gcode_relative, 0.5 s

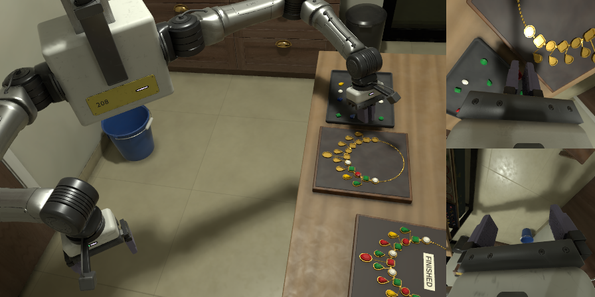R 603 -151 1054, 0 0 -100, 0 -100 0, 94. L 398 644 870, 26 0 -97, 0 -100 0, 11. Camera 1068 -1 1742, -65 18 -74, 40 91 -13

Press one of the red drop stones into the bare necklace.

T2 G91 G1 X62.7 Y-83.3 Z0.7 A0.1 B0.1 C19.4 S0.3
